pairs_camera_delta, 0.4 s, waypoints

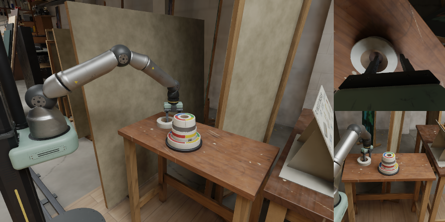R 38 63 1179, 0 93 36, 100 -3 8, 59. Base. Camera 502, 0 -93 -36

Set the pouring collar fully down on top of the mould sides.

position x=+1 y=+3 z=+2 rotation rx=+0.0 ry=+0.0 rz=-0.1 grip=-40 | base forward=+0 left=+0 turn_left=+0.0
